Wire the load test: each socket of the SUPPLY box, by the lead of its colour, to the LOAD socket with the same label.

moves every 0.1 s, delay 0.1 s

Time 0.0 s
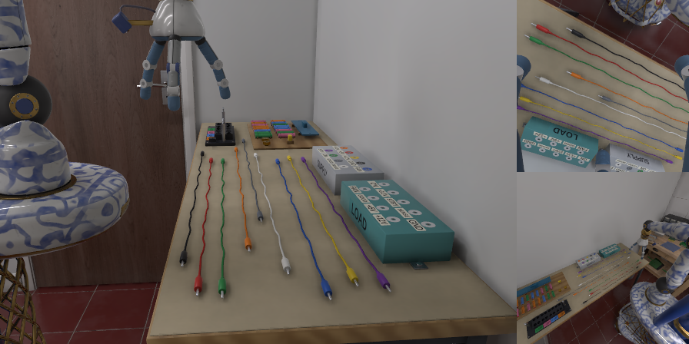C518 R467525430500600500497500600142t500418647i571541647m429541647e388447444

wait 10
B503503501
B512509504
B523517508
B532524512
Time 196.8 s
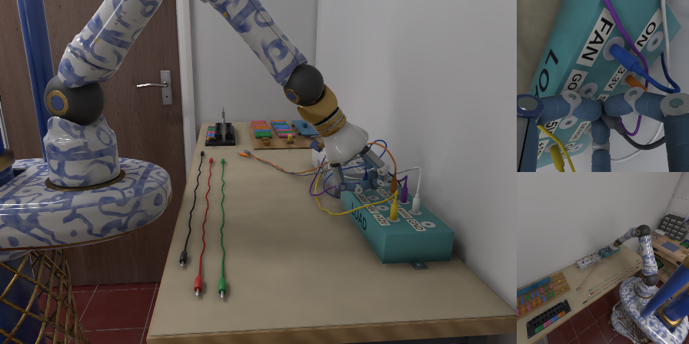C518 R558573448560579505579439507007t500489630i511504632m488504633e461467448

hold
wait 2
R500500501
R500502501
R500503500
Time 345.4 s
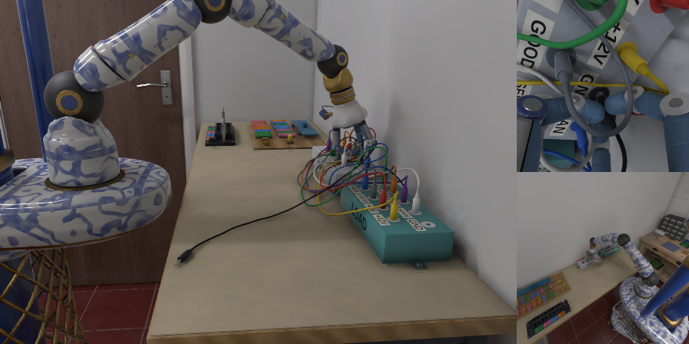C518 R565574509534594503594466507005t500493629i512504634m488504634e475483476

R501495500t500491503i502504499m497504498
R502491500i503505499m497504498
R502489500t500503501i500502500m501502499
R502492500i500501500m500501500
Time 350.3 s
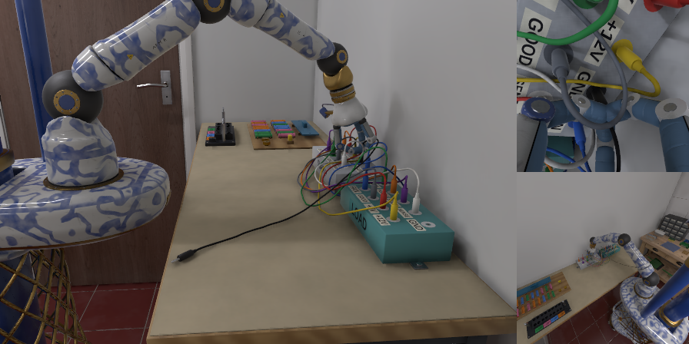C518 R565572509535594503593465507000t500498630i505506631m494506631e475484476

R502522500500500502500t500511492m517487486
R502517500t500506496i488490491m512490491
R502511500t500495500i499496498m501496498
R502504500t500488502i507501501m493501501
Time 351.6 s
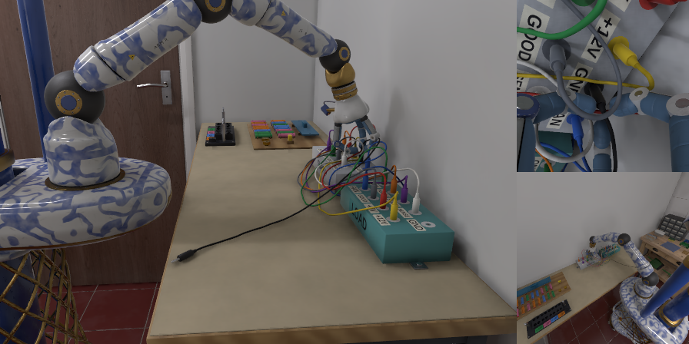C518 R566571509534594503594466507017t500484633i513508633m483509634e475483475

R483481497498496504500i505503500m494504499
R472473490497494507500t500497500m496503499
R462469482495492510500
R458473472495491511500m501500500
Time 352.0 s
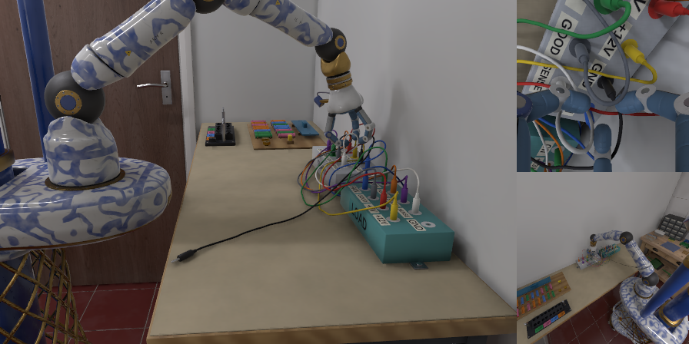C518 R559564507528596503595471513030t500478633i519511633m478513633e471477473

R457480465495491512500m502499500
R458487460494491512500m503498500
R459491458494492512500
R460494457495492512500
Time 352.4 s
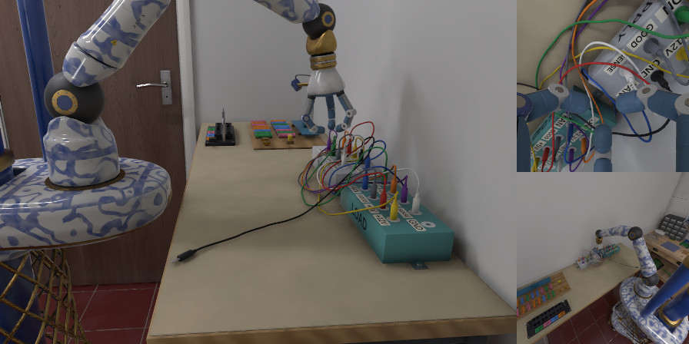C518 R540555492514599497595488527029t500478633i519511633m479512633e461466465

R460497456495491512500
R460500456495491511500
R460502456494492511500
R460505456494492511500
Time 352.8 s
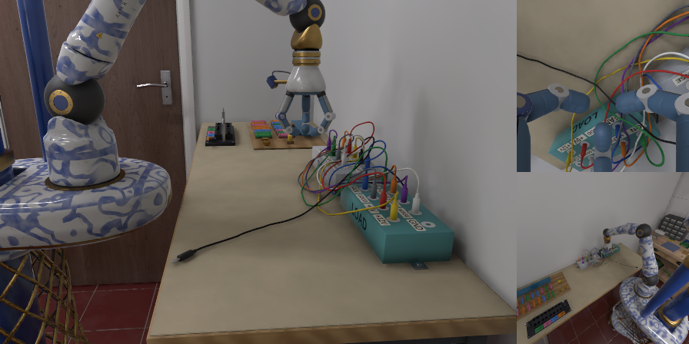C518 R523553474499600491592504540028t500478633i519511633m481511633e451459459

R460508456495492511500
R461511456495492511500
R461514456495492511500
R461516457495492511500
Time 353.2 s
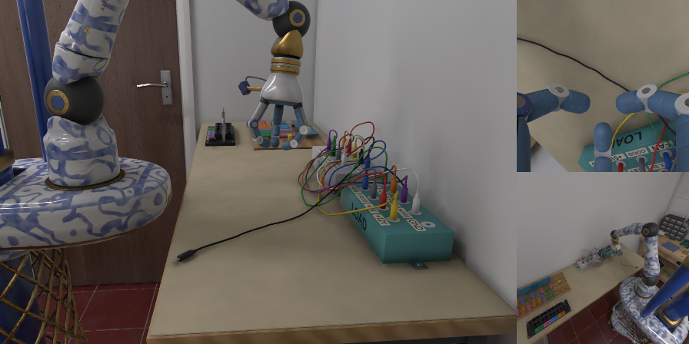C518 R506556454486598482584521550028t500478633i519511633m481511633e444456455

R462518458494492510500
R462520458494492510500
R463523459495492510500
R464526460495492510500
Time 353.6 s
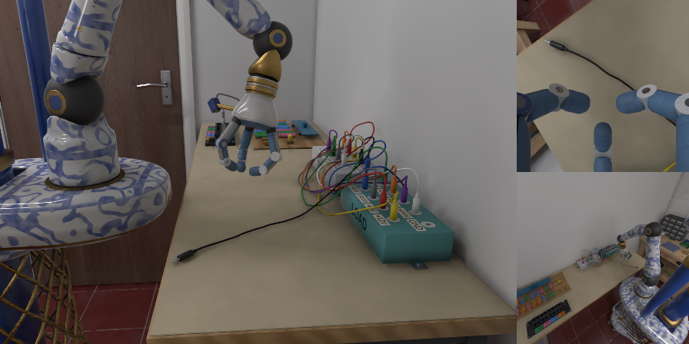C518 R489564436475593473574536557028t500478633i519511633m481511633e442455452

R466529463495492510500
R473531471495493509500e518512486
R482531481496494507500
R491527490497495505500
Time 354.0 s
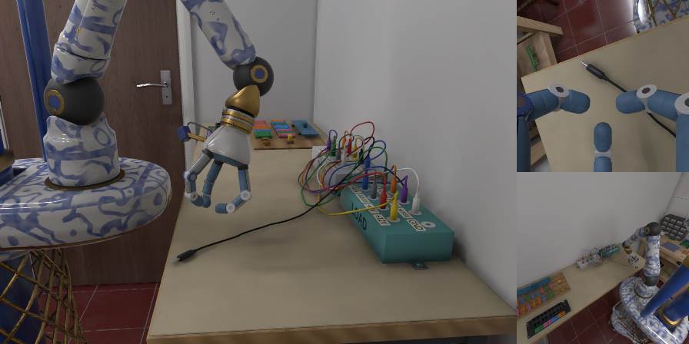C518 R476576420466587464561550562028t500478633i519511633m481511633e446458447

R497521497498497503500
R499512500
hold
hold
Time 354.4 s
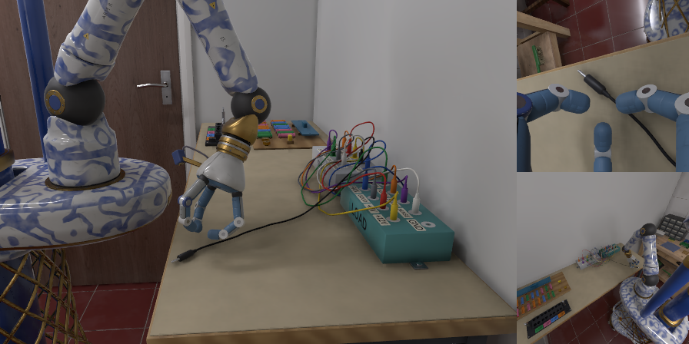C518 R473585417464584459556555563028t500478633i519511633m481511633e454463445

R500500500
hold
R498502498
R496503495
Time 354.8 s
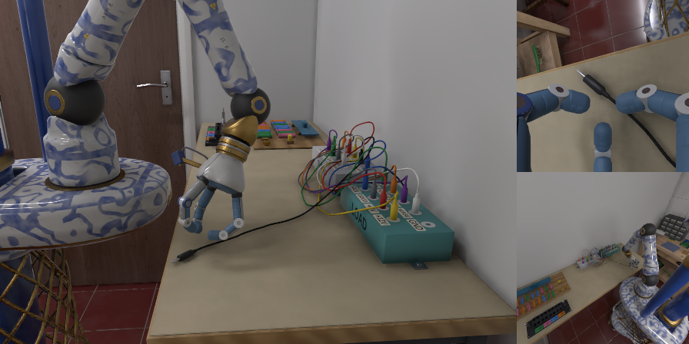C518 R473585417464584459556554563028t500478633i519511633m481511633e454463445

R494505492500499500500
R492507490
R491508490500499500500
R491508490
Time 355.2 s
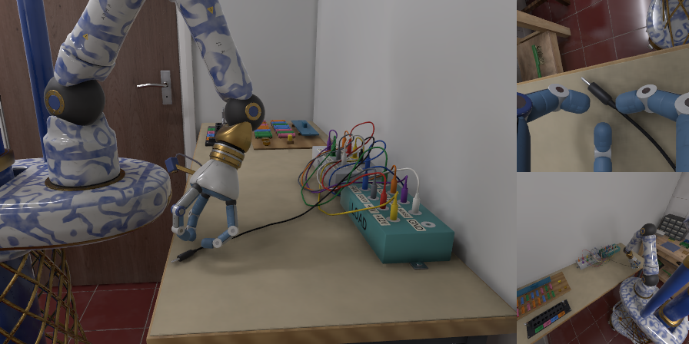C518 R470588414464584459555554563028t500478633i519511633m481511633e454463444

R494508493
R497507496
R499508499
R500508500
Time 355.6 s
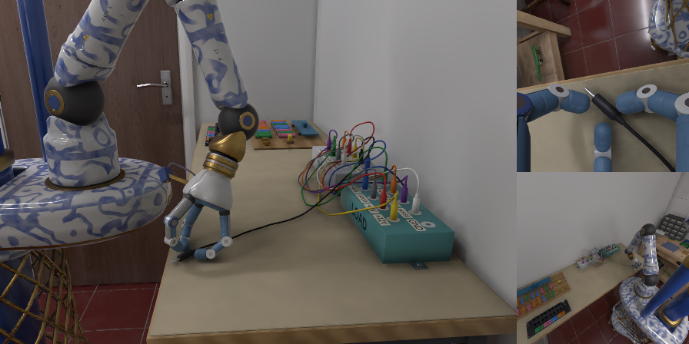C518 R468591411464584459555554563028t500478633i519511633m481511633e456465442

R500506500
Rt500504500i496500501m504500501
hold
Rt500504500i496500501
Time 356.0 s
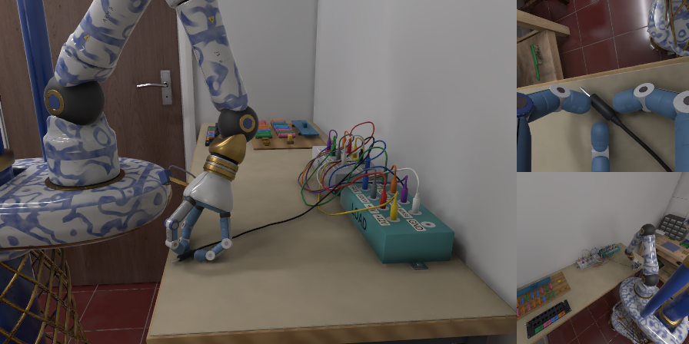C518 R468592412465584459555554564024t500480633i518508632m481508632e457466442

Rt500504500i495500501m505501501
Rt500504500i495500501m505500501
Rt500504500i495500500
Rt500499500i495500500m505500500
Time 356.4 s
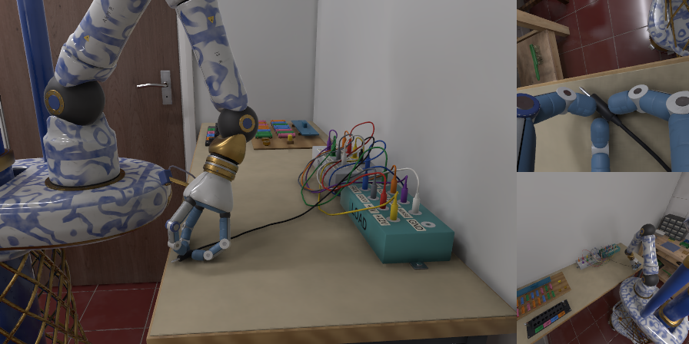C518 R468592411465584459555554564015t500485632i515505633m485506632e457466442

Ri495500500m506500500
Ri499502500m505500500
Ri499502500m501502500
Rt500502499i496501498m503501498
Rt500504498i494500497m505500497
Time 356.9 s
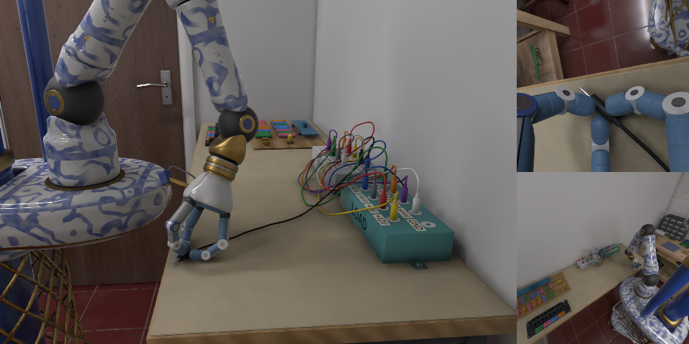C518 R468592411465584459555554564012t500484632i513504632m488504633e457466442

hold
hold
R499499499i493499497m506499497
R499496499t500502500m507499496
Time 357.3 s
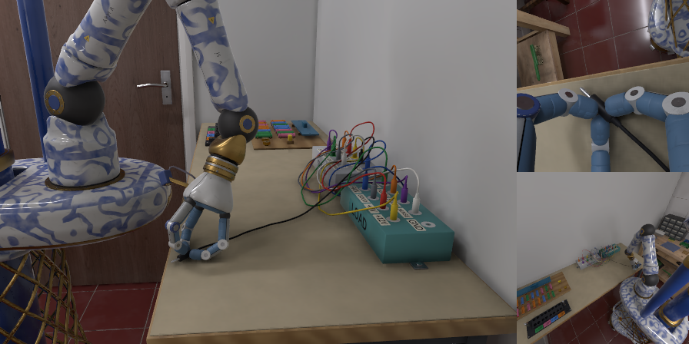C518 R468592411465584459555554564010t500487630i512504632m488504632e457466442

R500491499i492497496m508498496
R500486500m508498495
R500480500501501498500i492498495
R502472500503503495500
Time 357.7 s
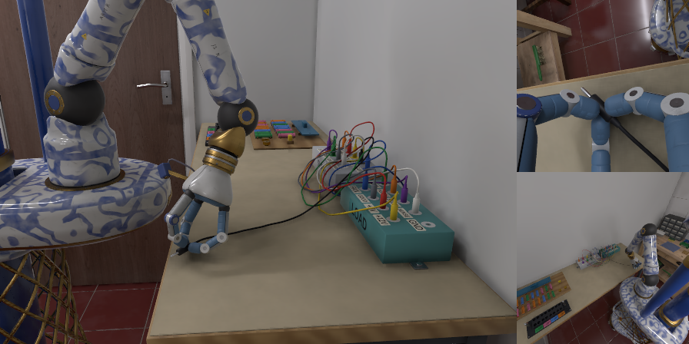C518 R468588411465584459555554564009t500488630i512504632m488504632e454464442

R510460499505506491500
R520452499506508487500
R532454500507509485500
R542461500508509485500
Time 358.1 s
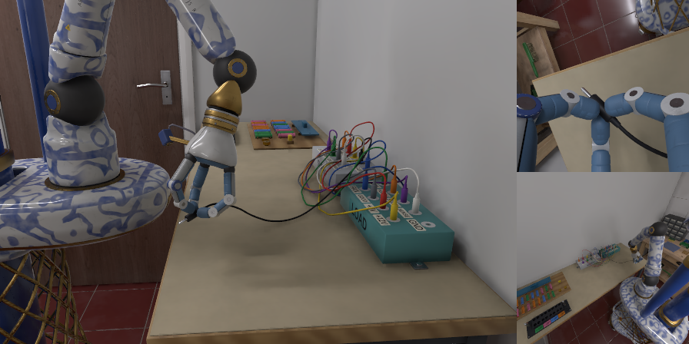C518 R474570411475592469568539561009t500488630i511504632m488504632e438454446

R549468500508509485500i492498494m509498494
R552473500507509485500
R554477501507509485500t500500501
R555480501507508485500
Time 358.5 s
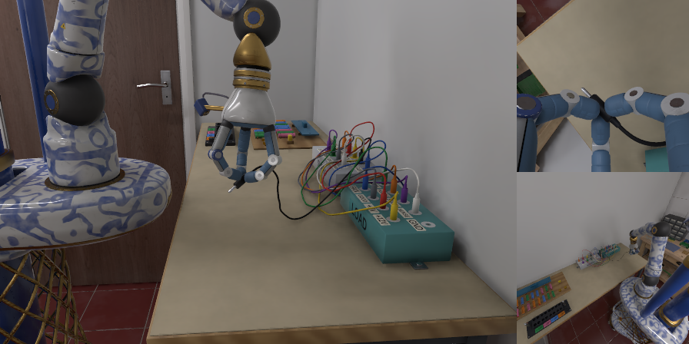C518 R496557412493598482582516554009t500488630i512504632m488504632e434453446

R556484500507508485500
R557488501508509485500
R559492501508509484500
R559496501507509484500i491499494m509499494
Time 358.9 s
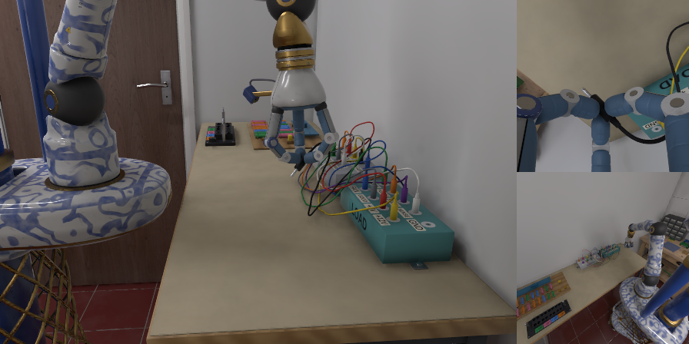C518 R521550414512599493590492544009t500487631i512504632m488504632e441456441

R559501501507509484500
R559505501507509484500e522519483
R558509501507509484500
R557513502507509484500
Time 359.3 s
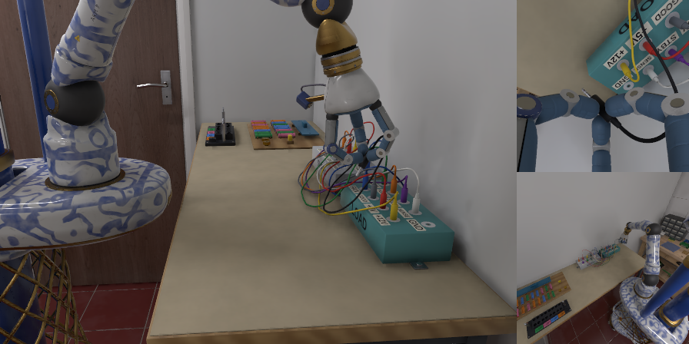C518 R547550415533594500590468529009t500487631i511505632m488505632e450463435

R556520502507509484500
R552526502507509484500
R538531501506508486500
R523533501505506489500
